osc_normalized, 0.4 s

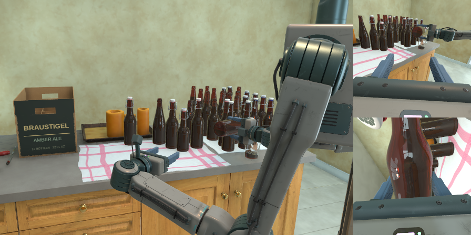R 402 -406 200, 93 -37 0, 2 5 -100, 67. L 488 61 211, -9 -100 0, -100 9 0, 72. Camera 56 893 577, 42 -87 -25, -90 -44 3

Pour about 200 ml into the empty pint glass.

[0.000, 0.000, 0.000, 0.000, 0.000, 0.000, -0.03, 0.000, 0.000, 0.000, 0.000, 0.000, 0.000, -0.31]
